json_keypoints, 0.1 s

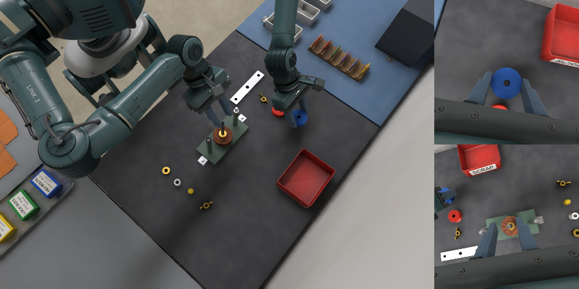R 454 -11 155, 49 0 -87, -1 -100 0, 33. L 593 174 47, 51 -1 -86, 0 -100 0, 49. Base. Camera 677 -271 864, -24 26 -94, 76 65 -2
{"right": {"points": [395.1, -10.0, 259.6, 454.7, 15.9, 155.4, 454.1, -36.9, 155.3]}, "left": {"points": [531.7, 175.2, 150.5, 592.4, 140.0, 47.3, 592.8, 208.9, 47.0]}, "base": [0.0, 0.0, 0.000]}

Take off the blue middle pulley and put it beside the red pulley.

{"right": {"points": [395.1, -10.0, 251.6, 454.7, 15.9, 147.4, 454.1, -36.9, 147.3]}, "left": {"points": [531.4, 174.5, 148.6, 592.0, 144.2, 45.3, 592.4, 202.9, 45.0]}, "base": [-0.1, 0.1, 0.000]}
